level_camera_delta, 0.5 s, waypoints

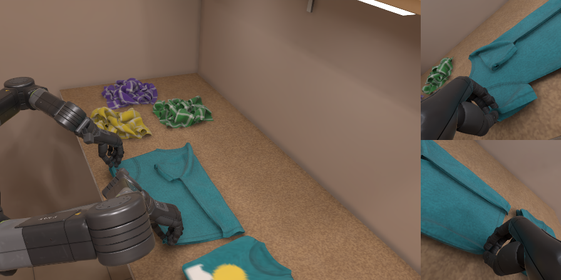R -72 812 825, 3 100 1, 93 -3 37, 0, tips 16 42 123, 21 57 125, 4 56 125, -12 52 122, -27 53 109. L -271 794 1121, 2 100 1, -85 3 -53, 0, tips 16 -43 122, 21 -57 125, 4 -54 124, -12 -51 122, -28 -53 110. Base. Camera 844, 3 52 85, 100 -6 0

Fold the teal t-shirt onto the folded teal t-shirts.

R514492506497501505500t500510496i499492497m500497499r500500500l500500500 L520480510t501490496i499510497m500501499r500500500l500500500 B501500500
